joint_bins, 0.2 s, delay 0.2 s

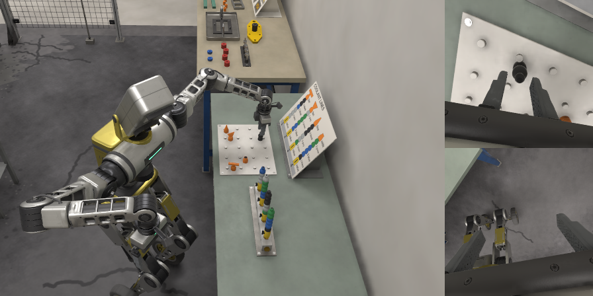R joints -10 121 30 115 -55 92 -143, 334 -315 1094, 0 0 -100, 0 -100 0, 110. L joints 93 101 -109 79 -88 74 20, 264 639 831, -1 0 -100, 66 -75 -1, 36. Torso joints 372. Base. Camera 829 -810 2193, -34 63 -70, 86 50 3

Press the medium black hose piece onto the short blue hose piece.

128 128 128 128 128 128 128 255 123 123 120 123 134 116 126 83 128 128 128 128
